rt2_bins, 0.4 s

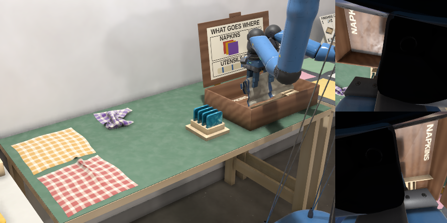R 418 -47 984, -1 0 -100, 100 1 -1, 21. L 418 66 984, -1 1 -100, -100 0 1, 23. Base. Camera -808 1427 1678, 74 -53 -42, -58 -81 -1

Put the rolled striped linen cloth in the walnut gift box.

0 134 127 110 128 131 128 207 135 126 110 128 131 128 203 128 128 128
